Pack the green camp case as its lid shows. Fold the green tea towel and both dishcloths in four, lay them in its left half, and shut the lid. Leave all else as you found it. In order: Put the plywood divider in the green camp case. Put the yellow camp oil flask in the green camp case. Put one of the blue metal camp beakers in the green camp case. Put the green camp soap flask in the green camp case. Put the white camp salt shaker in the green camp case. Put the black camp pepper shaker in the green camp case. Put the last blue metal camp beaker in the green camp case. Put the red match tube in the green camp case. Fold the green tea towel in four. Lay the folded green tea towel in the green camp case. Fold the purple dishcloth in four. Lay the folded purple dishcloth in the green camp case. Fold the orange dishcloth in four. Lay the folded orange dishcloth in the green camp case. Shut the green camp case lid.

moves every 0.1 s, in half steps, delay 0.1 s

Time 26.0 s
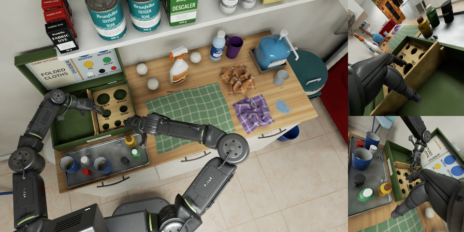C569 R461749330500600500412500547081t513489603i520589604m505590605r492533557l482532553e549685293 L402777362509600501401509490081t513511603i520414605m505410605r492467556l482467550e368723289

R494502496t500507501i500492501m500492500 L499478496500498500500
R490506495t500511501m500488500 L498456494500494500500
R483512493t500507501i500495500m500490500 L496432487501490502500
R479516492t500505500i500495500m500495500 L491420473499486504500
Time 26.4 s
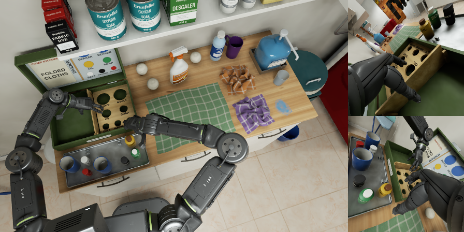C569 R460750330500600500412500547070t513498605i520581605m505580605r492533556l483533550e549685294 L402772362509600501401509488081t513511603i520414605m505410605r492467556l482467550e366721289

R474518492t500504500i500498500 L484430451499478504500
R472520492t500517501i500493501m500493500r500500498l500500498 L477452430499470503500e401462436
R474520492t500501500i500499500m500499500r500501500l499500500 L473474410498464501500e393462417
R474520492l500500501 L469486401496462501500e402464408
